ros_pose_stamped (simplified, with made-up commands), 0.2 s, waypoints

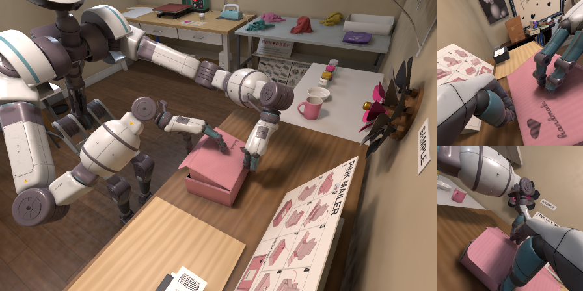R 691 14 109, 35 12 -93, 88 30 37, 119, tips 22 -16 151, 30 126 155, 6 126 154. L 858 45 80, -13 -2 -99, -20 98 1, 0, tips 20 -51 153, 30 -66 155, 6 -64 154. Base. Camera 1099 -491 698, -42 61 -67, 85 53 -6
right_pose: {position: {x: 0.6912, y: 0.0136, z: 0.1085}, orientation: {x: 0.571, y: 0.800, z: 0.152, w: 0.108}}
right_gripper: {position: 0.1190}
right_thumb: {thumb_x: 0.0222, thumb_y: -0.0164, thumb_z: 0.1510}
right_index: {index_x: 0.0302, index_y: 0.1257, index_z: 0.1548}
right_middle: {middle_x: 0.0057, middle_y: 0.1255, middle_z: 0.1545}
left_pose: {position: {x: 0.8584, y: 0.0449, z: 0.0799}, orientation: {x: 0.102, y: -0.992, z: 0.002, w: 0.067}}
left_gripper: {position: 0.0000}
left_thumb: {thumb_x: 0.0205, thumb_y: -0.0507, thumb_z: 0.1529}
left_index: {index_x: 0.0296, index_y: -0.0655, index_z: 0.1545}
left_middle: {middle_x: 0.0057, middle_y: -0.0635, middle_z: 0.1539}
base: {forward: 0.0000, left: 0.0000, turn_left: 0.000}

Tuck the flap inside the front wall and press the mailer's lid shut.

right_pose: {position: {x: 0.7107, y: 0.0165, z: 0.1151}, orientation: {x: 0.573, y: 0.804, z: 0.127, w: 0.090}}
right_gripper: {position: 0.1020}
right_thumb: {thumb_x: 0.0211, thumb_y: -0.0032, thumb_z: 0.1545}
right_index: {index_x: 0.0301, index_y: 0.1249, index_z: 0.1548}
right_middle: {middle_x: 0.0058, middle_y: 0.1249, middle_z: 0.1544}
left_pose: {position: {x: 0.8567, y: 0.0442, z: 0.0797}, orientation: {x: 0.101, y: -0.993, z: 0.003, w: 0.068}}
left_thumb: {thumb_x: 0.0209, thumb_y: -0.0527, thumb_z: 0.1520}
left_index: {index_x: 0.0296, index_y: -0.0623, index_z: 0.1539}
left_middle: {middle_x: 0.0058, middle_y: -0.0628, middle_z: 0.1543}
